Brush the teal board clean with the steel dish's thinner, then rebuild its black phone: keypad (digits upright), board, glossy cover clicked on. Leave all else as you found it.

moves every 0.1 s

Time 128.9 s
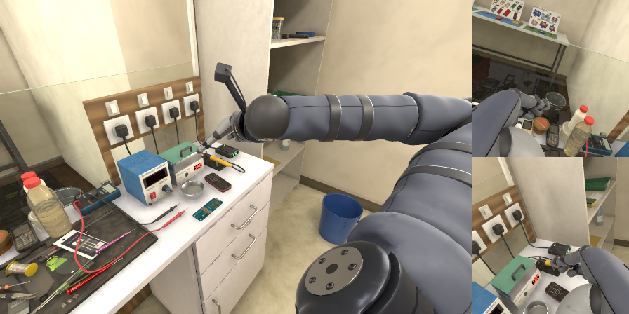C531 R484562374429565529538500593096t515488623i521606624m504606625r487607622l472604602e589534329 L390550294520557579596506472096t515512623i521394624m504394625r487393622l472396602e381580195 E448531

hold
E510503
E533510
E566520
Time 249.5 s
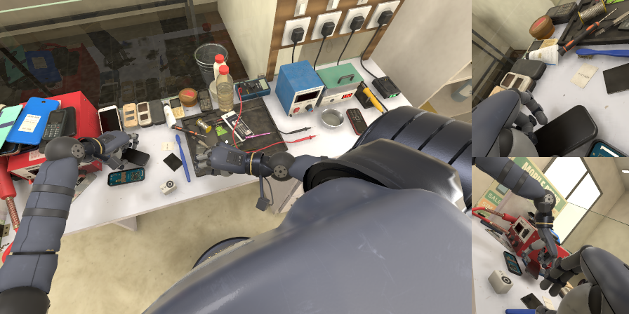C562 R476645316437576514425436516018t515530624i524563625m507563625r490540566l478539559e600606288 L414660334500600500472500404026t517481607i516425608m506456564r490459557l478460552e406614233 E465562

L496498480500482500500
L496499480500481500500
L497500481500481500500r500499499
L496500481500482500500
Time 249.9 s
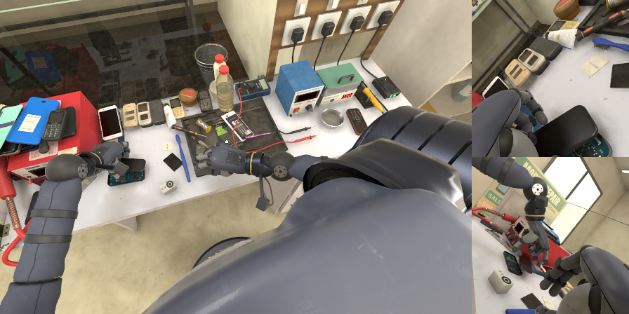C562 R476645316437577514425436516018t515530624i524563625m507563625r490540566l478539559e600605288 L412659325500600501501501400026t517481607i516425608m506455563r490458556l478459551e409619222 E465562

L497501482499484500500
L497501487499488500500
L499501492500493500500
L500500497500496500500
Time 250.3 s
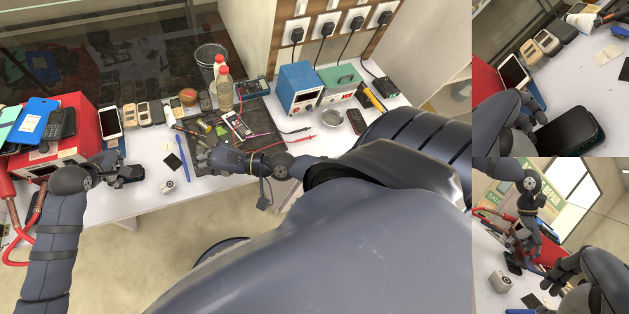C562 R476645316437577514425436516018t515530624i524563625m507563625r490540566l478539559e600606288 L411660319500600500520500402026t517481607i516425608m506455563r490457556l478459551e413622216 E465562

L500500499
L500500500
hold
L500501500
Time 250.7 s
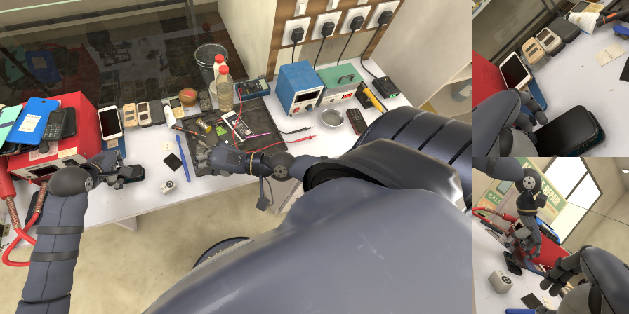C562 R476645316437577514425436516018t515530624i524563625m507563625r490540566l478539559e600606288 L411659319500600500521500402026t517481607i516425608m506455563r490457556l478459551e413622216 E465562

L500505500501501497500
L499508500501502494500
L498509500501501494500
L499509501502500495500
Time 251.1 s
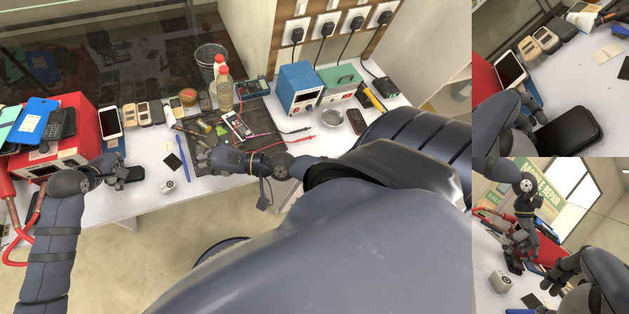C562 R476645316437577514425436516018t515530624i524563625m507563625r490540566l478539559e600606288 L410662319507600501520500402026t517481607i516425608m506455563r490457556l478459551e413622215 E465562

L500507501
R500500500 L500504500500500499500
hold
hold
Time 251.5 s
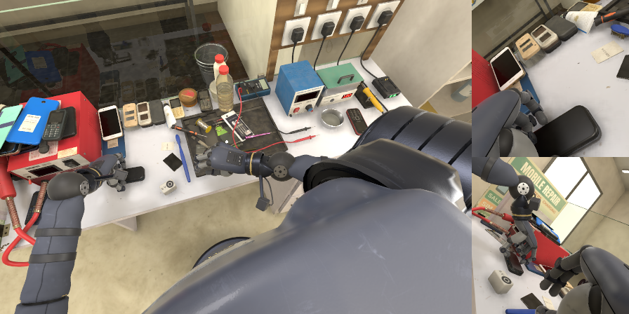C562 R476645316437577514425436516018t515530624i524563625m507563625r490540566l478539559e600606288 L410665319509600502520500402026t517481607i516425608m506455563r490457556l478459551e413622215 E465562

L501501500
L501501499
hold
hold
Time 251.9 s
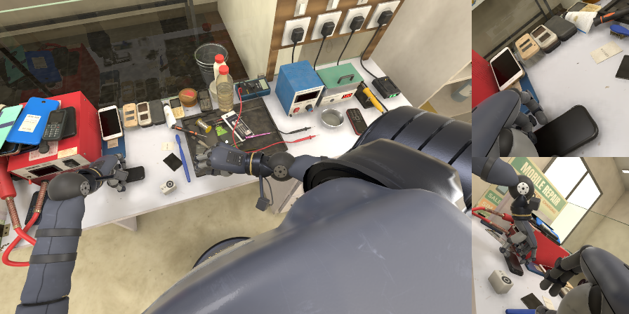C562 R476645316437576514425436516018t515530624i524563625m507563625r490540566l478539559e600606288 L411665319509600502520500402026t517481607i516425608m506455563r490457556l478459551e413623215 E465562

hold
Rt500504500i500495500m500495500 Lt500498499i500503499
Lt499500500i500501500
Rt500504500i500494500m500494500 Lt499502500i500498500
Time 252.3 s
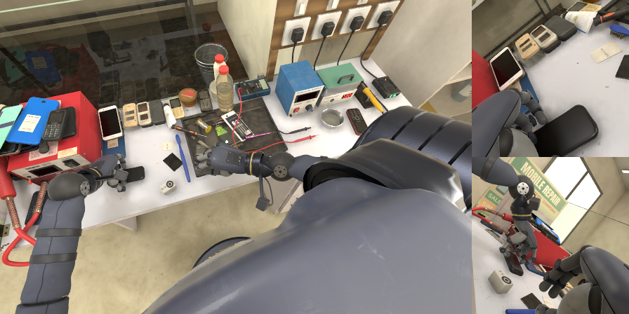C562 R476645316437576514425436516012t515533624i524560626m507560626r490540566l478539559e600606288 L411665319509600502520500402026t517481607i516425607m506455563r490457556l478459551e413623215 E465562

Rt500504500i500494500m500494500 Lt499503501i500497500
Rt500504500i500494500m500494500 Lt500503501
Rt500504500i500494499m500494499
Rt500504500 Lm500501504r500500503l500501501
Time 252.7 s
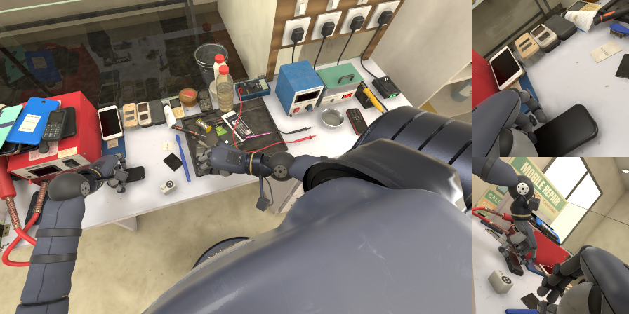C562 R476645316437577514425436516000t515537624i524553626m507552625r490540566l478539559e600606288 L411665319509600502520500402031t516485608i516422607m506455563r490457556l478459551e413623215 E465562

Rt500504500i500498500m500498500 Lm500500506r500501504l501502505
Rt500504500 L500497500m500500506r500503504
Rt500502500m500499500 L500494500m500500506r500502505
Rt501508497i499496498m499496498r500500499l500500499 L498488497502501500500m500501505r500500504l500500502
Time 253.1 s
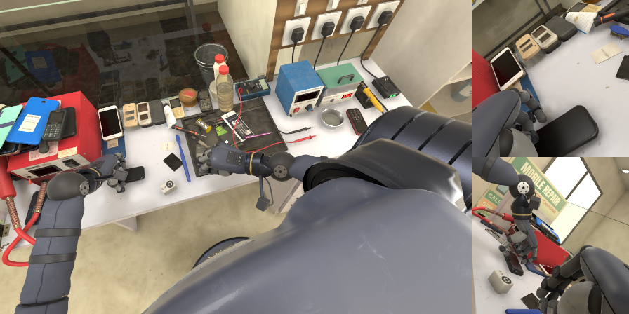C562 R476645316437577514425436516000t515540625i524551626m507551626r490540566l478539559e600606288 L411664319509600502520500402031t516485608i516422607m506456570r490460561l479461556e413622215 E465562

Rt501515494i498492497m499493496r500500497l501500497 L495483492505502501500r500500504l500500502
Rm499493496 L491482484509502502500m500500502
Rt500504499i499497499m500498499r500500497l501501497 L486482475514503503500r500500502l500500502
R495500499500500499500t500502500i499499500r500500497l500500498 L482484469517504504500
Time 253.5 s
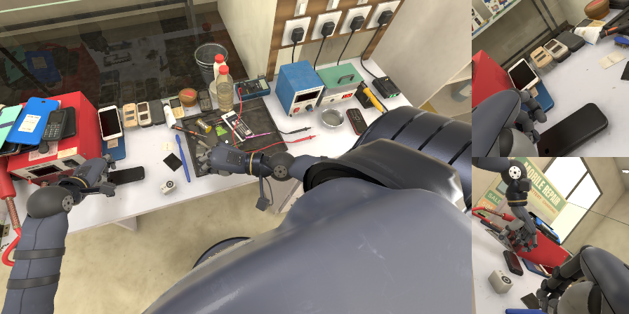C562 R476645316437576514425436516000t515542624i524550625m506550625r490540563l479540556e600606288 L407656313506599515516514402031t516485608i516422607m506457574r490460565l478461558e409621202 E465562

R487501500499500497500r500500497l500500498e478527464 L481487467517504504500
R475503501499500493500r500501498l500501498e459540455 L480489466518504504500
R462505502498500488500i500498499m500499500l500501500e440543465 L479492465519504504500
R453506504497501485500r500501501l500500501 L479495466518504504500
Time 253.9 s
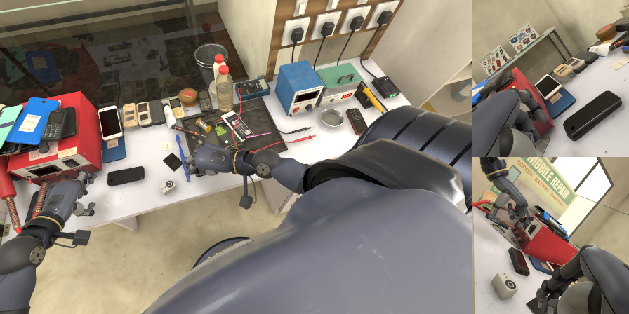C562 R465646317445583512419444517000t515541625i523550626m506550625r490541560l479541554e582621274 L398650299502591541508541409031t516485608i516422607m506456574r490460566l478461559e404612178 E465562

R448506504496501484500 L479497468517504504500
R446507504496500483500l500499501e429521516 L482500473514503504500
R446506503497500483500e438510538 L486501480510502502500
R447506504497500484500e442502546 L492501489506501501500
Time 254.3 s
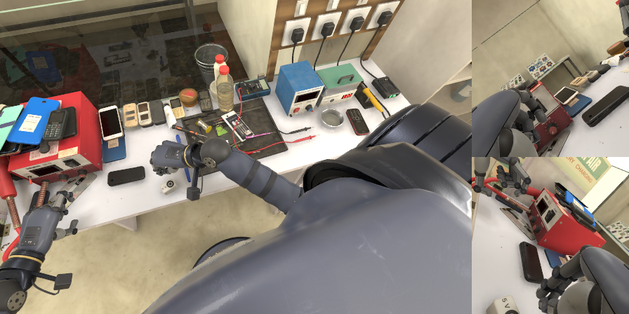C562 R443650318468594507408467520000t515542624i524550625m506550626r490541561l478540555e551631280 L391649288499580560501560420031t516485608i516422607m506456574r490460566l478461559e391592168 E465562

R447507504496500484500e441493549 L497500495
R447507503497500485500e442485550
R449506502497500486500e443477547
R459505502497500488500e451475537 L500501500
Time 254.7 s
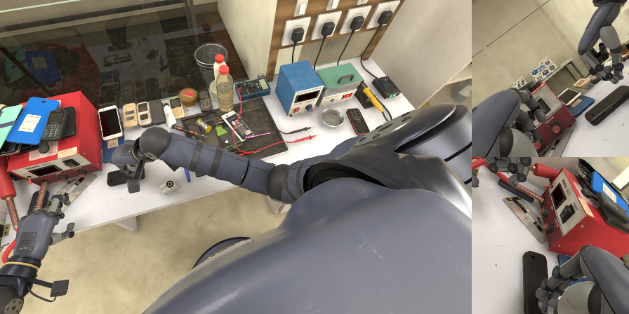C562 R420653319491600502403491521000t515542624i524550625m506550626r490541561l478540556e525624301 L390649287499579561501561421031t516485608i516422607m506456574r490460566l478461559e390590168 E465562

R472503502498500492500e465480522
R484501501499500496500e479489508
Re491496502
R500500499500500500500
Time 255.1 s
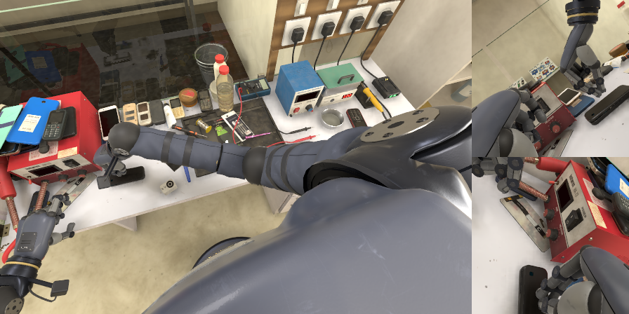C562 R412654319500600500402500521000t515542624i524550625m506550626r490541561l478540556e514619307 L390649287499579561501561421031t516485608i516422607m506456574r490460566l478461559e390590168 E465562

hold
R500500500
hold
hold
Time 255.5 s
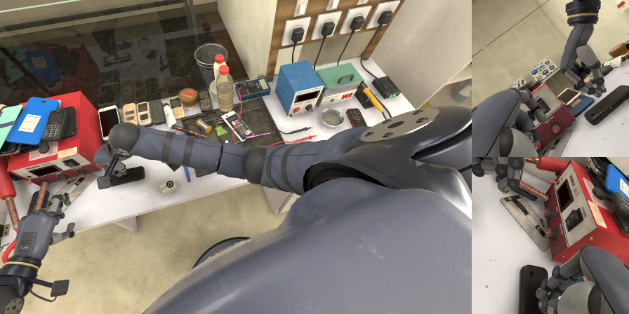C562 R412654319500600500402500521000t515542624i524550625m506550626r490541561l478540556e514619306 L390649287499579561501561421031t516485608i516422607m506456574r490460566l478461559e390590168 E465562

hold
hold
hold
hold
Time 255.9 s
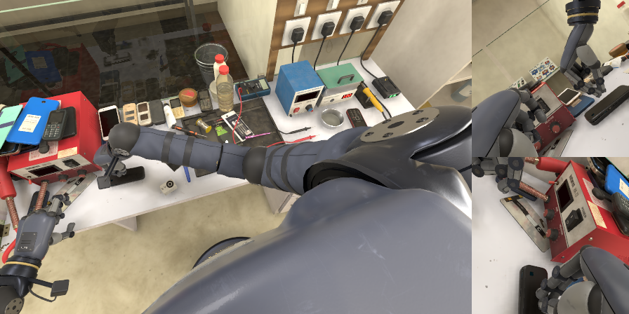C562 R412654319500600500402500521000t515542624i524550625m506550626r490541561l478540556e514619306 L390649287499579561501561421031t516485608i516422607m506456574r490460566l478461559e390590168 E465562

hold
hold
hold
hold
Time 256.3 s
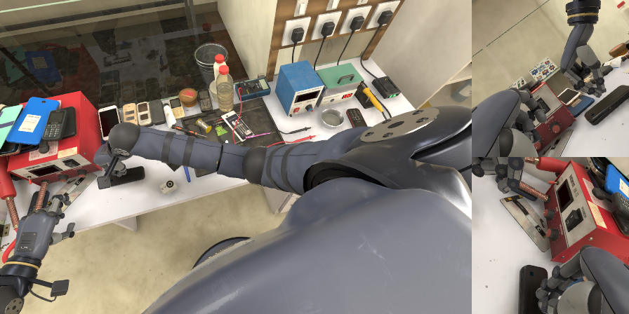C562 R412654319500600500402500521000t515542624i524550625m506550626r490541561l478540556e514619306 L390649287499579561501561421031t516485608i516422607m506456574r490460566l478461559e390590168 E465562

hold
hold
hold
hold
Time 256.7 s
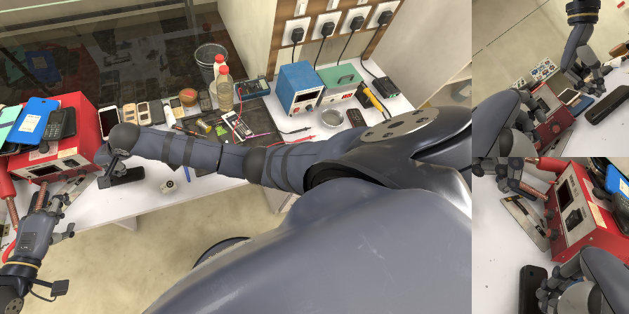C562 R412654319500600500402500521000t515542624i524550625m506550626r490541561l478540556e514619306 L390649287499579561501561421031t516485608i516422607m506456574r490460566l478461559e390590168 E465562

hold
hold
hold
hold
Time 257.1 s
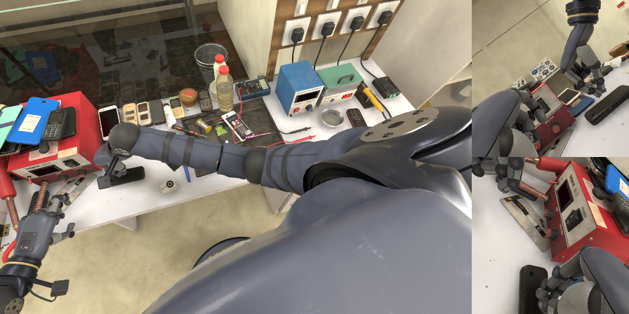C562 R412654319500600500402500521000t515542624i524550625m506550626r490541561l478540556e514619306 L390649287499579561501561421031t516485608i516422607m506456574r490460566l478461559e390590168 E465562

hold
hold
hold
hold
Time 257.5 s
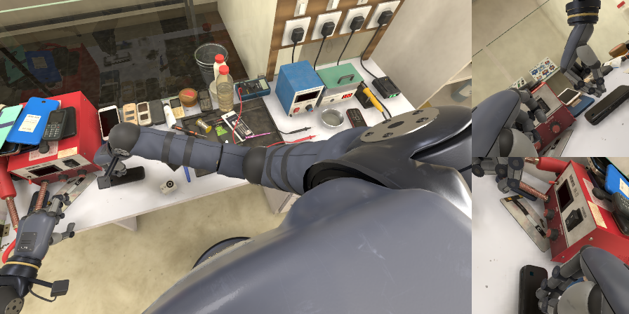C562 R412654319500600500402500521000t515542624i524550625m506550626r490541561l478540556e514619306 L390649287499579561501561421031t516485608i516422607m506456574r490460566l478461559e390590168 E465562

hold
hold
hold
hold
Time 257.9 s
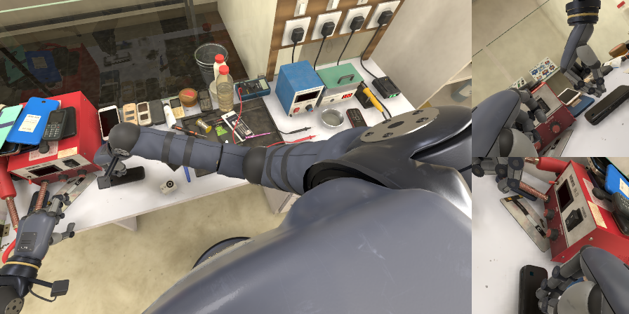C562 R412654319500600500402500521000t515542624i524550625m506550626r490541561l478540556e514619306 L390649287499579561501561421031t516485608i516422607m506456574r490460566l478461559e390590168 E465562

hold
hold
hold
hold
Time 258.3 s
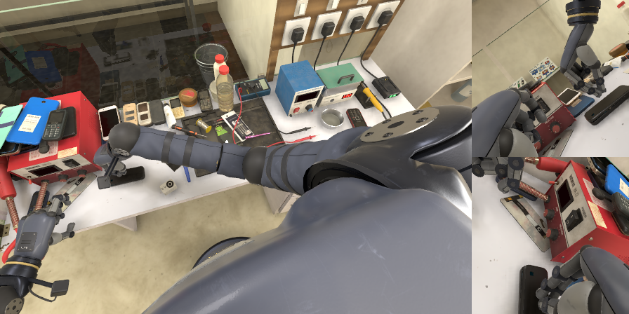C562 R412654319500600500402500521000t515542624i524550625m506550626r490541561l478540556e514619306 L390649287499579561501561421031t516485608i516422607m506456574r490460566l478461559e390590168 E465562

hold
hold
hold
hold
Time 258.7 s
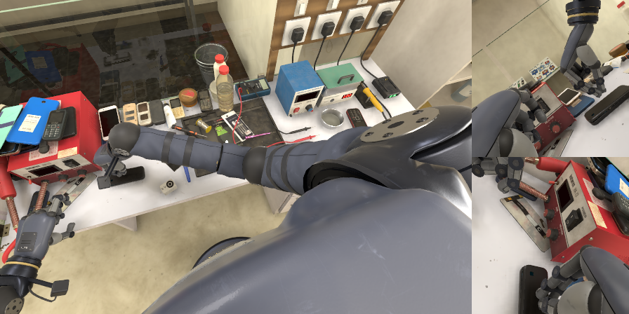C562 R412654319500600500402500521000t515542624i524550625m506550626r490541561l478540556e514619306 L390649287499579561501561421031t516485608i516422607m506456574r490460566l478461559e390590168 E465562

hold
hold
hold
hold
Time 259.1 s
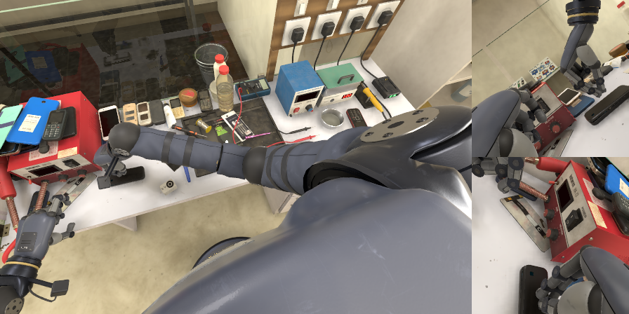C562 R412654319500600500402500521000t515542624i524550625m506550626r490541561l478540556e514619306 L390649287499579561501561421031t516485608i516422607m506456574r490460566l478461559e390590168 E465562

hold
hold
hold
hold
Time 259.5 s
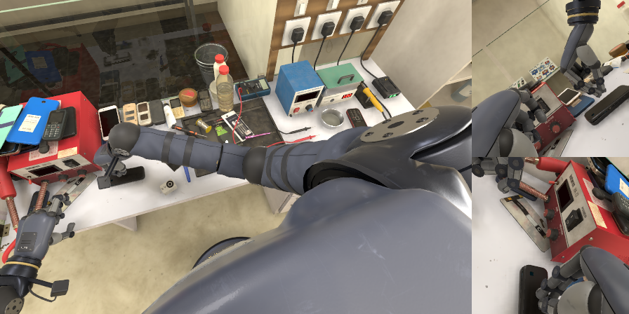C562 R412654319500600500402500521000t515542624i524550625m506550626r490541561l478540556e514619306 L390649287499579561501561421031t516485608i516422607m506456574r490460566l478461559e390590168 E465562

hold
hold
hold
hold
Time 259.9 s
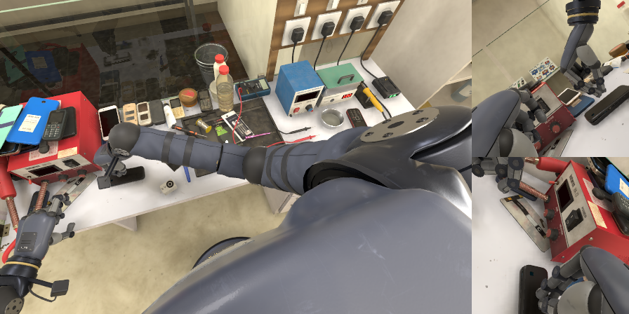C562 R412654319500600500402500521000t515542624i524550625m506550626r490541561l478540556e514619306 L390649287499579561501561421031t516485608i516422607m506456574r490460566l478461559e390590168 E465562

hold
hold
hold
hold
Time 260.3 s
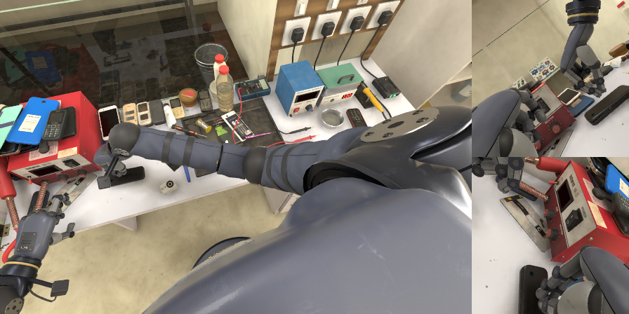C562 R412654319500600500402500521000t515542624i524550625m506550626r490541561l478540556e514619306 L390649287499579561501561421031t516485608i516422607m506456574r490460566l478461559e390590168 E465562

hold
hold
hold
hold
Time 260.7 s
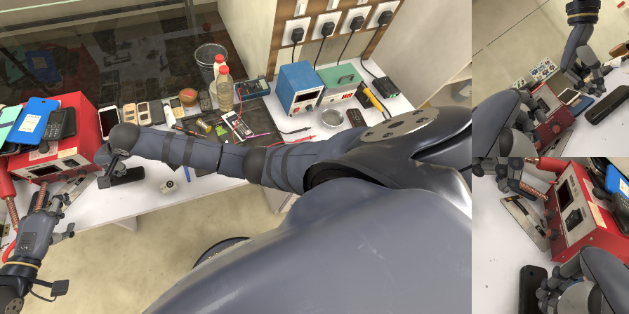C562 R412654319500600500402500521000t515542624i524550625m506550626r490541561l478540556e514619306 L390649287499579561501561421031t516485608i516422607m506456574r490460566l478461559e390590168 E465562

hold
hold
hold
hold
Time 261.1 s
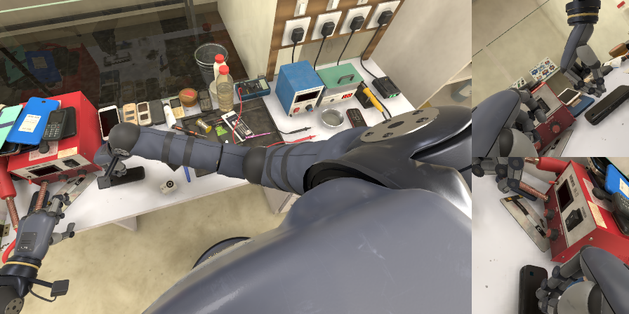C562 R412654319500600500402500521000t515542624i524550625m506550626r490541561l478540556e514619306 L390649287499579561501561421031t516485608i516422607m506456574r490460566l478461559e390590168 E465562

hold
hold
hold
hold
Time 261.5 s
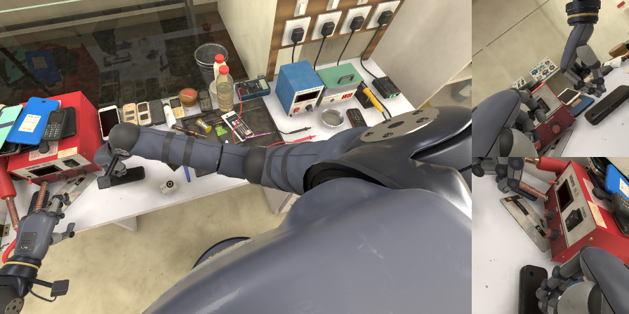C562 R412654319500600500402500521000t515542624i524550625m506550626r490541561l478540556e514619306 L390649287499579561501561421031t516485608i516422607m506456574r490460566l478461559e390590168 E465562

hold
hold
hold
hold
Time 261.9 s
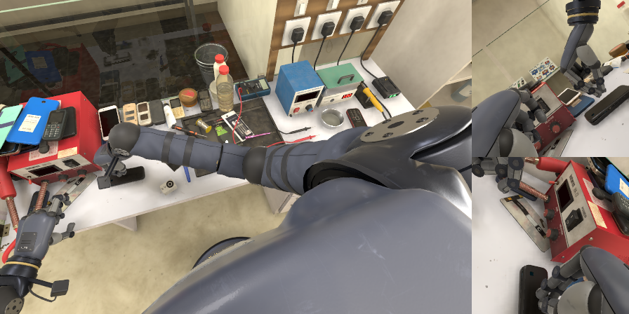C562 R412654319500600500402500521000t515542624i524550625m506550626r490541561l478540556e514619306 L390649287499579561501561421031t516485608i516422607m506456574r490460566l478461559e390590168 E465562

hold
hold
hold
hold
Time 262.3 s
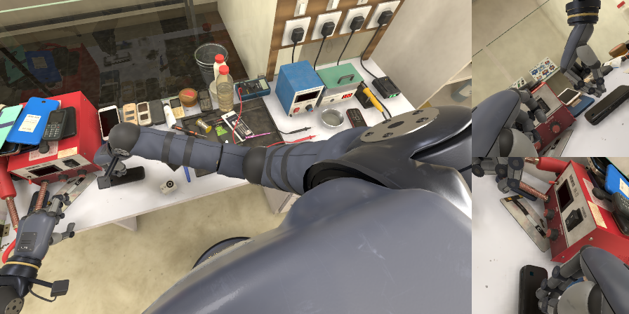C562 R412654319500600500402500521000t515542624i524550625m506550626r490541561l478540556e514619306 L390649287499579561501561421031t516485608i516422607m506456574r490460566l478461559e390590168 E465562

hold
hold
R500504500
R500508500
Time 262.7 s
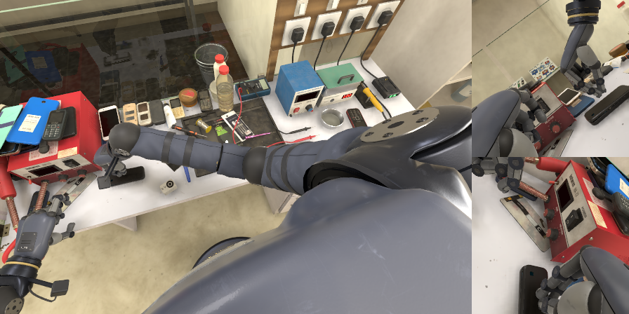C562 R412655319500600500402500521000t515542624i524550625m506550626r490541561l478540556e514619306 L390649287499579561501561421031t516485608i516422607m506456574r490460566l478461559e390590168 E465562

R500512500
R500514500
R500512500
R501510500
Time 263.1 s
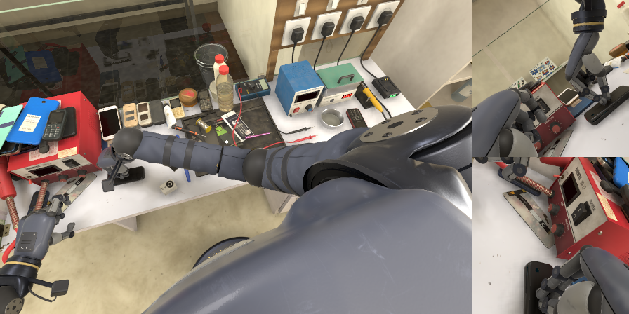C562 R411659319499600500402499521000t515541625i524550625m506550625r490541561l478540556e514619306 L390649287499579561501561421031t516485608i516422607m506456574r490460566l478461559e389590168 E465562

R501513500t501509497i499496499m499496498
R501516500t502514494i498493497m499494496r500500499l501501499
R501516500r499500498l501501498
R502517500m500494497r499500497
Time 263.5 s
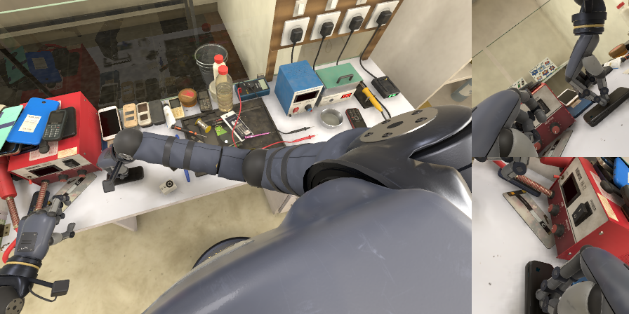C562 R410660320498600500402498521000t515543624i524549625m506549624r490541560l479540555e513619306 L389649287499579561501561421031t516485608i516422607m506456574r490460566l478461559e389590168 E465562

R502515500500500498500t502516494i498493497m500493497l500500498
R502513500r500501498l500501498
R502506500r500501498
R502499500
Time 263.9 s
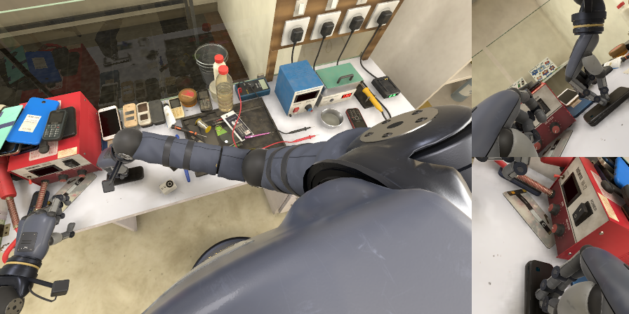C562 R411659320500600501402499521000t515543624i524549625m507549625r490542557l478541552e514619306 L390649287499579561501561421031t516485608i516422607m506456574r490460566l478461559e389590168 E465562

R502493500t502515494r500501498l500501499
R501489500t501513495i497494498m499494497r500501499l500500499
R501491500
Rt501512495
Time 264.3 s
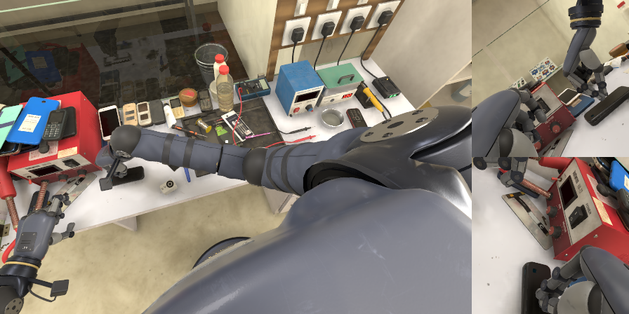C562 R412656319500600500402500521000t515543624i524550625m507549625r490543556l478542551e514619306 L390649287499579561501561421031t516485608i516422607m506456574r490460566l478461559e390590168 E465562

Rt501510497i498495498m499496498r500500501l501500501
Rt501511496m499495497
Rt501510496m499496497r500499501
hold
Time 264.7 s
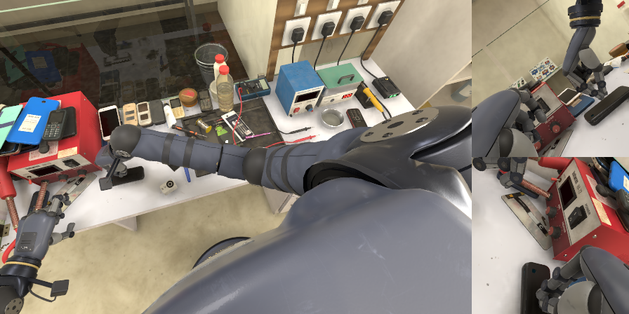C562 R412656319500600500402500521000t515543624i523550626m507550625r490543557l479542552e514619306 L390649287499579561501561421031t516485608i516422607m506456574r490460566l478461559e390590168 E465562

Rt501505498i499497499m499498499r500501498l500500499
Rt501502499i500499499m499499500r500500499l500499500
R503498499500500502500t501499500i501501500m500502501r500500501l500500501
R508494497501500504500t501490500i502511501m500511501r500498504l500500503
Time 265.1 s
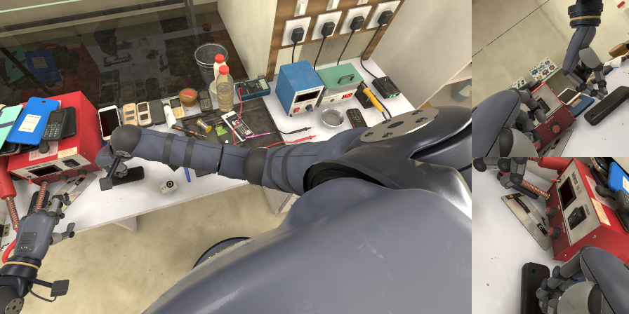C562 R412656319499600500402499521000t515542624i524551625m506550625r490542557l478541552e515619306 L390649287499579561501561421031t516485608i516422607m506456574r490460566l478461559e390590168 E465562

R516489495502501507500t500480501i501519501m500521501r500497505l501497504
R525483492503502512500t500478500i500520500m500519500r500498506l500499504e541510501
R533480489504503515500i499515499m500514499r500500504l500499502e553510503
R537481486504502516500t500494500i499507499r500501503l500500502e556513488
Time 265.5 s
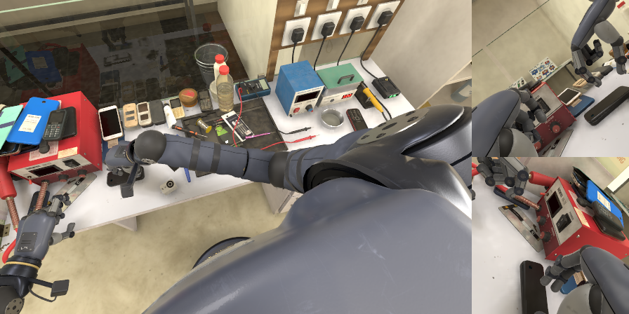C562 R422649316482598506405482523036t515521624i524572626m506572626r490540563l478540556e532624306 L390649287499579561501561421031t516485608i516422607m506456574r490460566l478461559e390590168 E465562

R539484485504502517500r500500502e558513475
R541487486504502517500r500500502l501500502e561507471
R541492486504502517500e561501469
R539496486504502516500l500500502
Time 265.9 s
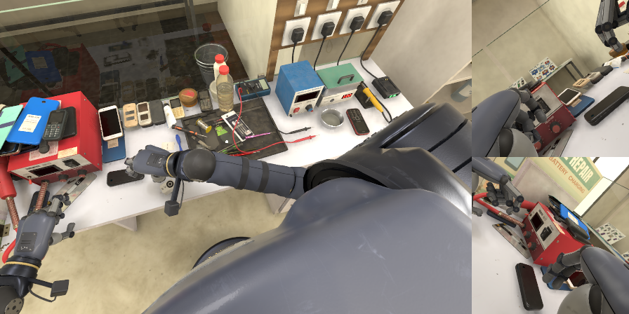C562 R439642310458590512413456524040t515519624i524574625m506575625r490540566l479539558e558627294 L390649287499579561501561421031t516485608i516422607m506456574r490460566l478461559e390590168 E465562

R533499488503502513500l500500501
R524501492502502509500
R513502495502501505500
R505501498501500502500
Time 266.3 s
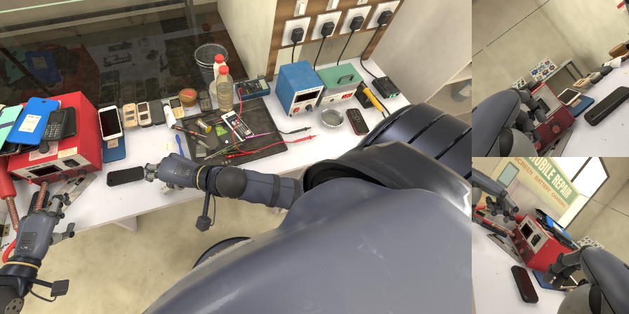C562 R449642306446582517421443524040t515519624i524574625m506575625r490540566l479539559e573625283 L390649287499579561501561421031t516485608i516422607m506456574r490460566l478461559e390590168 E465562

hold
hold
hold
hold
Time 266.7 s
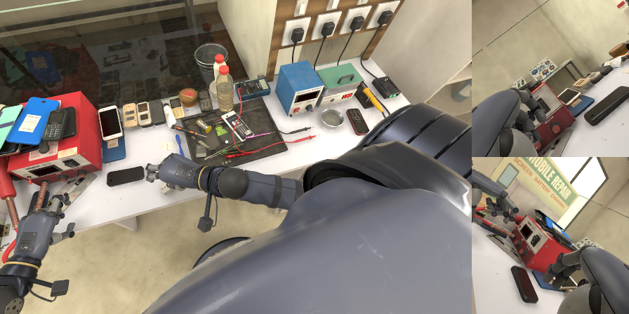C562 R449642306445582517422443524040t515519624i524574625m506575625r490540566l479539559e574624283 L390649287499579561501561421031t516485608i516422607m506456574r490460566l478461559e390590168 E465562

hold
hold
hold
hold
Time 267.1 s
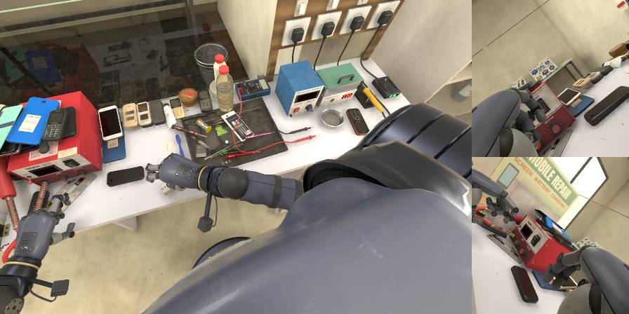C562 R449642306445582517422443524040t515519624i524574625m506575625r490540566l479539559e574624283 L390649287499579561501561421031t516485608i516422607m506456574r490460566l478461559e390590168 E465562

hold
hold
hold
hold
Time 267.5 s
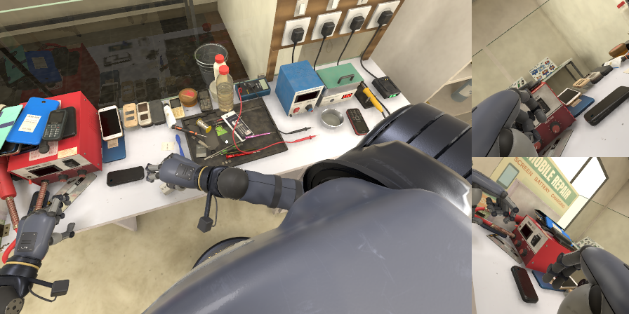C562 R449642306445582517422443524040t515519624i524574625m506575625r490540566l479539559e574624283 L390649287499579561501561421031t516485608i516422607m506456574r490460566l478461559e390590168 E465562

hold
hold
hold
hold
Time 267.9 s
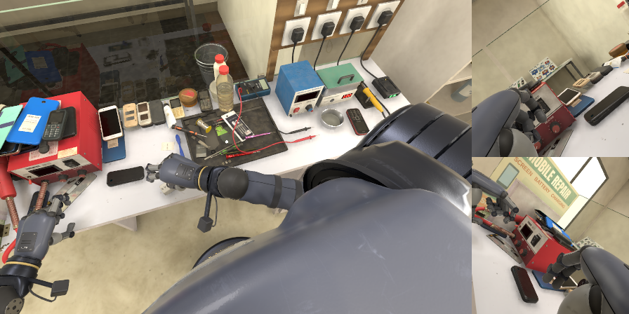C562 R449642306445582517422443524040t515519624i524574625m506575625r490540566l479539559e574624283 L390649287499579561501561421031t516485608i516422607m506456574r490460566l478461559e390590168 E465562

done
